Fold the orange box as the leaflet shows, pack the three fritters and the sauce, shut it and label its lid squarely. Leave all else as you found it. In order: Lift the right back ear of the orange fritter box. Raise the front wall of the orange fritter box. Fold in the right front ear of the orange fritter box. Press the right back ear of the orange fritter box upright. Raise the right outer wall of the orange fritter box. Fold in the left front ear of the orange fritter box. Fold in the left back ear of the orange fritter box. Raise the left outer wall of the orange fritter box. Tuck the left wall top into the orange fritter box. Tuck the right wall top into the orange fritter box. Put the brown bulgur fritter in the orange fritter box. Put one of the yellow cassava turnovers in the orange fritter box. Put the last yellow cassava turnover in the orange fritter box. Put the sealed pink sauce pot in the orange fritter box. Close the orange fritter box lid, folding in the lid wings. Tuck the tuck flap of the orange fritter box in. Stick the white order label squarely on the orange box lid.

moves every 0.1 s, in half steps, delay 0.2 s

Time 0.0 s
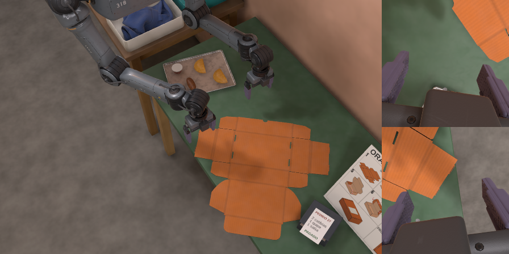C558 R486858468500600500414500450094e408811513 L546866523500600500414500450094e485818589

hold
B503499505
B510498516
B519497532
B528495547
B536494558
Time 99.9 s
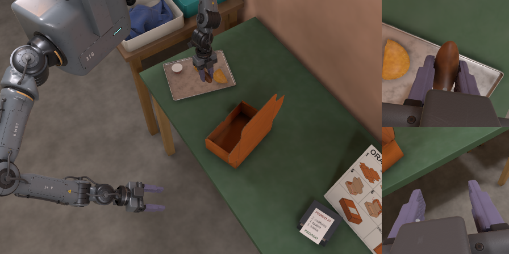C558 R452857401586550510512500401060e349762381 L496876549504598481413494451030e496758620

L607492440497480507500
L603494443495480507500
L605494442495480507500
L603494441495482505500
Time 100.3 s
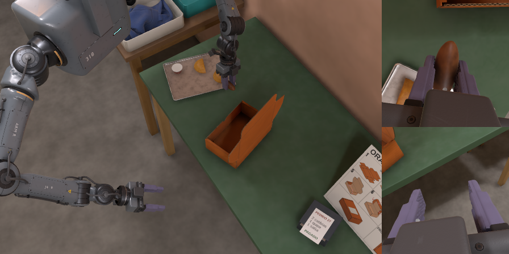C558 R452857401586550510512500401060e349762381 L520875536501598478422488439029e502765611

L594494438495482505500
L563496430497486505500
L525498420498490502500
L483500408e515520439
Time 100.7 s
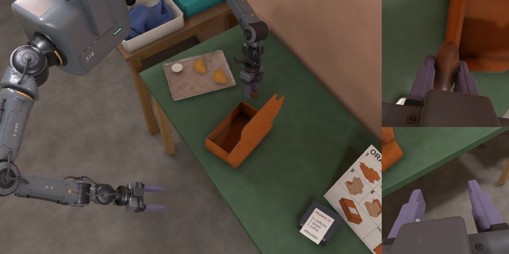C558 R452857401586550510512500401060e349762381 L542873522500597474432481429029e508772597

L453502400500498500500
L441502397
L439506400
L447520413503500495500
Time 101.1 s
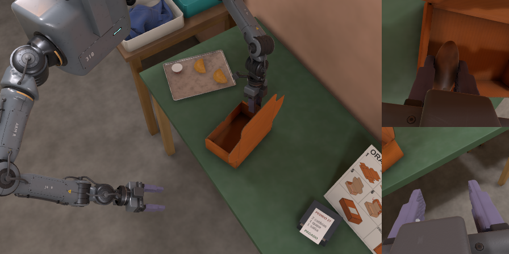C558 R452857401586550510512500401060e349762381 L540873502500596473436479426029e512778583

L460540431509500493500
L478572463518500485500
L494594489525500476500e480534420
L500588500518500483500
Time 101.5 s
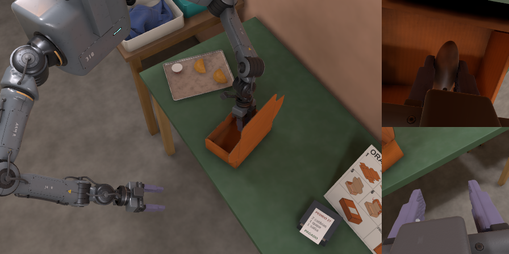C558 R452857401586550510512500401060e349762381 L529878483502597476435483425029e511785567

L502566502
L503544504
L500530502
L500518500
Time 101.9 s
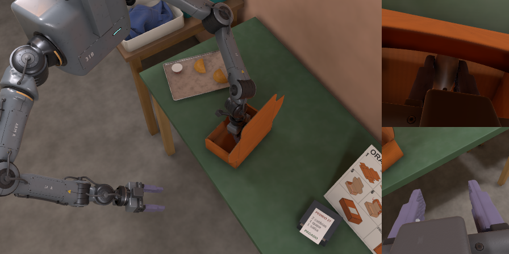C558 R452857401586550510512500401060e349762381 L528897481513599489435500424029e505792553

L500508500500500500515
L500502500
hold
L500500500
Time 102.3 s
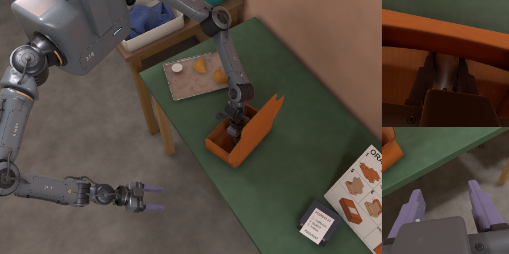C558 R452857401586550510512500401060e349762381 L528901481513599489435500424029e504793552

hold
hold
hold
hold
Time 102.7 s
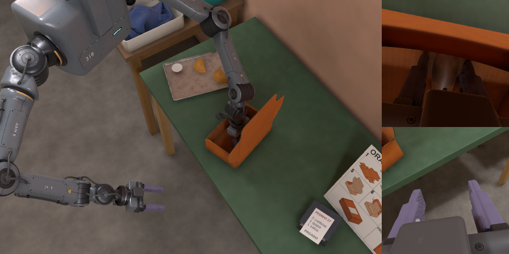C558 R452857401586550510512500401060e349762381 L528901481513599489435500424044e504794552

L500448498496500503500
L500398500491500507500e534460552
L507388507482502515500
L509404517475502522500
L523434545484508516500
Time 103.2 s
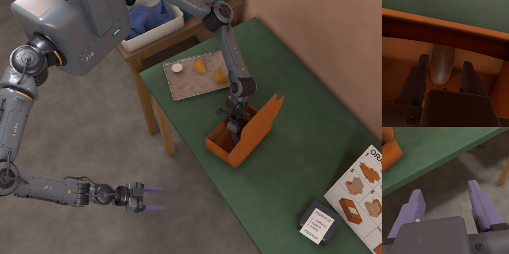C558 R451857401586550510512500401060e349762381 L528890481511598485435496424044e508789558

L541462575497514505500
L554480591500516498500
L557492601501516496500
L555496603503516495500e500464557
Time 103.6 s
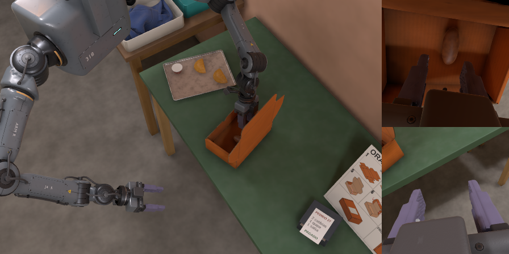C558 R452857401586550510512500401060e349762381 L535874493500597474430481431044e512780578

L549496600501516496528e498464555
L520498598501516496500
L484502599503516495500
L451502592503516495500
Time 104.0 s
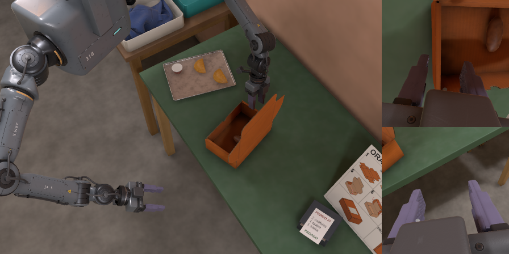C558 R452857401586550510512500401060e349761381 L546873513500597475423484438044e512774588

L428502589503516495500
L420502588502516498500
L420504590502516498500
L420504588501516496500
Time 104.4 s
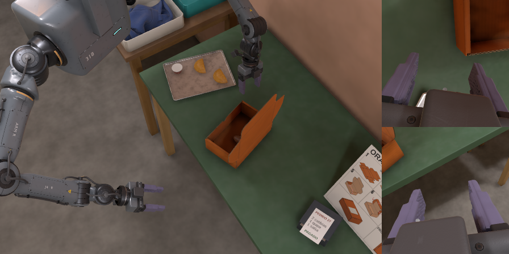C558 R452857401586550510512500401060e349761381 L534873536500598478414489450072e504764609

L420502588501516496500
L420502588501516496500
L420502588503516495500
L420502588504516497500
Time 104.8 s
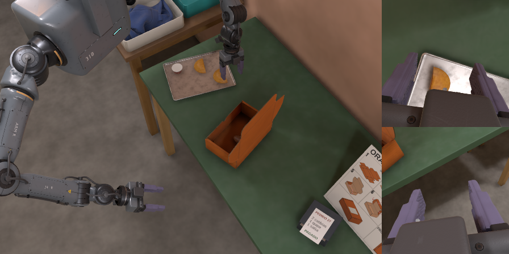C558 R452857401586550510512500401060e349761381 L516874556501598479408492461072e495751622

L422504588502516498500
L420504590501516496500
L422504588501516496500
L429514579501516496500
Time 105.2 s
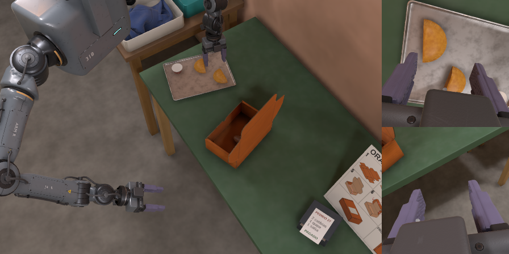C558 R452857401586550510512500401060e349761381 L501874574501598481404495471072e491742627

L439526567501514496500
L462538542501512496500
L484544516502508498500
L496530503502504500500
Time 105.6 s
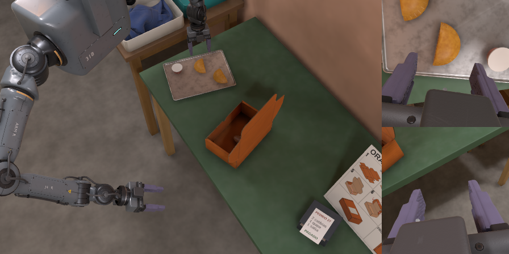C558 R452857401586550510512500401060e349761381 L484879593502598482401499483072e489739628

hold
hold
hold
L502500498
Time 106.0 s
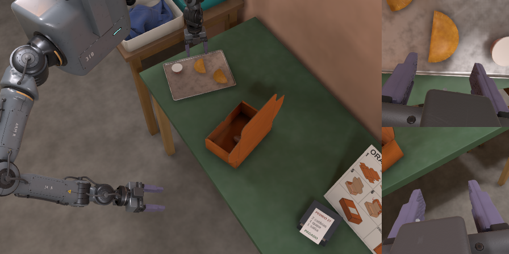C558 R452857401586550510512500401060e349761381 L483884594502599483401500486072e490743628

hold
L503512493500500500497
L505536481500496500496
L506552475
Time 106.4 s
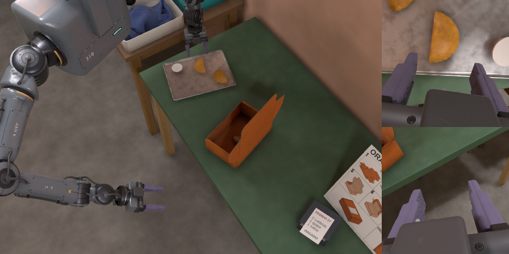C558 R452857401586550510512500401060e349761381 L483884594502599483401500486072e490744628

L505558479500498500500
L504552487
L503540492500500500497
L501526496
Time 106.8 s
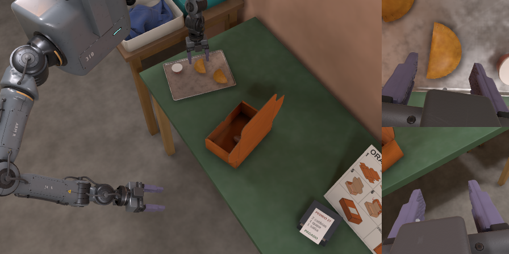C558 R452857401586550510512500401060e349762381 L484894589503598483401500484068e491754626

L500516498500500500497e507514491
L500508500
hold
hold
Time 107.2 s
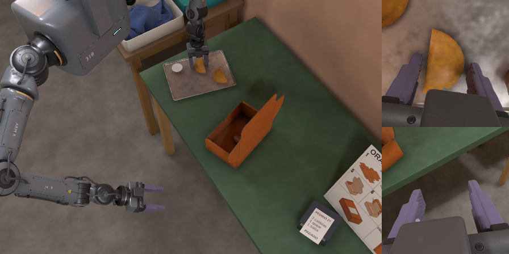C558 R452857401586550510512500401060e349762381 L485901588503598483401500484062e492760623

L500500500500500500497
L500500498500500500496
L500500498500500500497
L500500500
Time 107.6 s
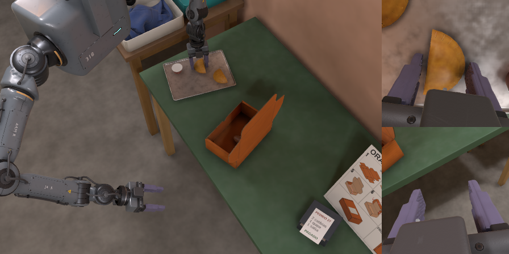C558 R452857401586550510512500401060e349762381 L485901588503598483401500484058e492760623

L500500500500500500497
hold
L500500500500500500497
hold
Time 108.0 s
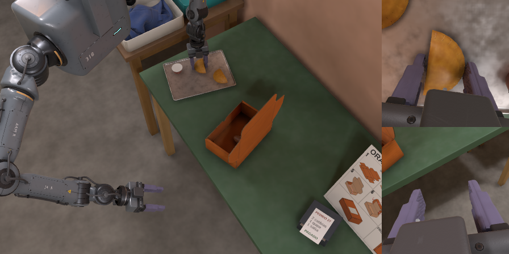C558 R452857401586550510512500401060e349762381 L485901588503598483401500484053e492760623

L500500500500500500497
hold
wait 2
L500492500
L500480500
